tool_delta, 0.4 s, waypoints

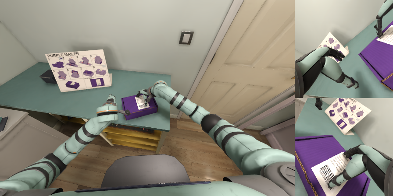R -39 535 420, -22 97 -10, -63 -6 78, 81, tips 13 -9 104, 18 88 105, 4 87 105. L -191 475 337, -12 95 29, 29 31 -91, 75, tips 13 5 104, 18 -83 105, 3 -83 105. Base. Head -3 49. Camera 623, 0 77 64, 100 0 0

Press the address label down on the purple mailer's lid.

R485488443505499495500t500500500i500500500m500500500 L499498502500500500499t500499500i500501500m500500500
